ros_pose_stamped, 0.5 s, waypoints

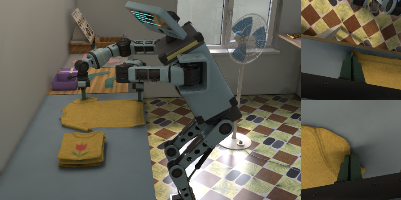R 659 -179 15, 0 8 -100, 0 -100 -8, 2. L 307 -134 14, 1 4 -100, 2 100 4, 3. Base. Camera 355 1797 853, -6 -92 -40, -100 6 0
right_pose: {position: {x: 0.6590, y: -0.1795, z: 0.0153}, orientation: {x: -0.999, y: 0.000, z: -0.002, w: 0.039}}
right_gripper: {position: 0.0023}
left_pose: {position: {x: 0.3068, y: -0.1338, z: 0.0142}, orientation: {x: 0.009, y: 1.000, z: 0.019, w: 0.007}}
left_gripper: {position: 0.0027}
base: {forward: 0.0000, left: 0.0000, turn_left: 0.000}

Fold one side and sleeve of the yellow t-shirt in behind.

right_pose: {position: {x: 0.6591, y: -0.1682, z: 0.0285}, orientation: {x: -0.999, y: -0.004, z: -0.005, w: 0.038}}
right_gripper: {position: 0.0000}
left_pose: {position: {x: 0.3075, y: -0.1258, z: 0.0229}, orientation: {x: 0.009, y: 1.000, z: 0.008, w: 0.006}}
left_gripper: {position: 0.0000}
